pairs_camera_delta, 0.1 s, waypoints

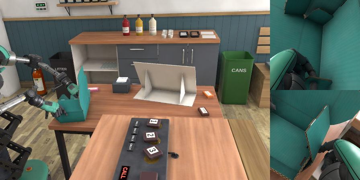R -470 156 1472, 3 76 65, 99 -12 10, 72, tips 15 -12 123, 15 105 123, 6 44 75, -10 40 67, -21 39 60. L -369 80 1698, 53 73 42, -48 -15 86, 0, tips 13 -35 106, 20 -49 107, 6 -46 60, -10 -43 56, -22 -42 51. Base. Camera 814, -5 -90 -43

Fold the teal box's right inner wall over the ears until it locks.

R: position x=-1 y=+2 z=+10 rotation rx=-0.3 ry=+7.0 rz=-0.7 grip=+1 thumb thumb_x=+0 thumb_y=-1 thumb_z=+0 index index_x=+2 index_y=-1 index_z=+0 middle middle_x=+0 middle_y=+0 middle_z=+0 ring ring_x=+0 ring_y=+0 ring_z=+0 little little_x=+0 little_y=+0 little_z=+0 | L: position x=-1 y=+23 z=+11 rotation rx=-0.3 ry=+0.0 rz=+2.0 thumb thumb_x=+7 thumb_y=-13 thumb_z=-9 index index_x=+4 index_y=+18 index_z=-15 middle middle_x=+0 middle_y=+1 middle_z=+2 ring ring_x=+0 ring_y=+0 ring_z=+0 little little_x=+1 little_y=+0 little_z=+0 | base forward=+0 left=+0 turn_left=+0.0
